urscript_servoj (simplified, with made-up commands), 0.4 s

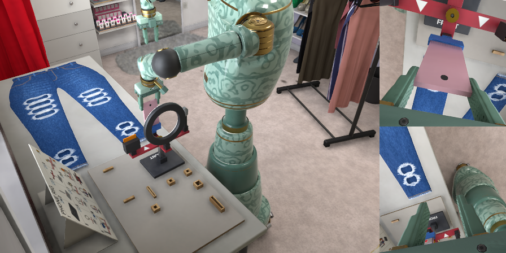R joints 99 72 -101 127 123 -104 -20, 340 -311 460, 0 0 -100, -96 -29 0, 41. L joints 88 16 -116 99 95 -63 41, 393 10 312, 7 -17 -98, 91 42 -1, 68. Torso joints 535. Base. Camera 427 1258 1144, -13 -78 -61, -98 18 -2
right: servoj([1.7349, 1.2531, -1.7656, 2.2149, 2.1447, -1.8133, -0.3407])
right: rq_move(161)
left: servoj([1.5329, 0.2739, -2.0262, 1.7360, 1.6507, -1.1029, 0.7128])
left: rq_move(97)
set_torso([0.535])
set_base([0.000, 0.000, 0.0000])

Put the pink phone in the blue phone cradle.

left: servoj([1.5216, 0.2718, -2.0283, 1.7294, 1.6342, -1.0943, 0.7141])
left: rq_move(111)
set_base([0.000, 0.000, -0.0004])
